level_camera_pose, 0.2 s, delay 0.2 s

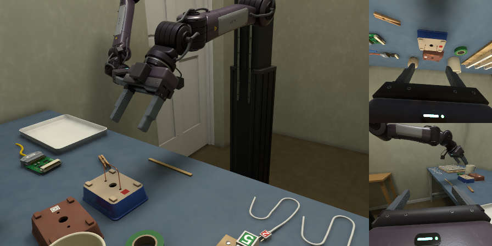R -165 230 981, 62 7 -78, -78 -6 -63, 110. L -124 207 539, -46 71 -54, 76 0 -65, 80. Camera 1164, -2 38 93, 100 6 0
R459557495562507422422494437110 L469552385454571446576500435080

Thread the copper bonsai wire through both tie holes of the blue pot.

done
